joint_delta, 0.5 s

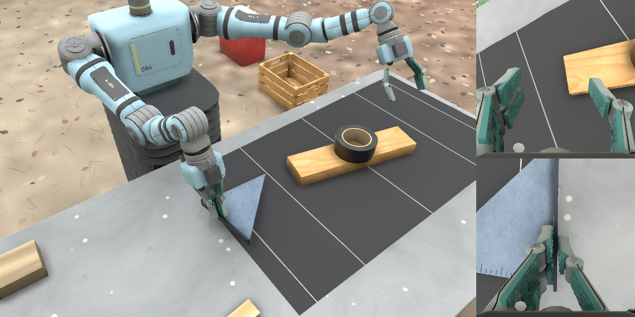R joints 64 -13 62 -7 -110 1, 581 -104 71, 29 4 -96, 12 -99 -1, 5. L joints 81 42 32 32 -82 -61, 589 545 163, 65 -3 -76, -35 -90 -26, 80. Torso joints 162. Camera 1080 -362 772, -61 39 -69, 56 83 -2

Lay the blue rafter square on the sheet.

R629445202532604465495 L498500504501498501500
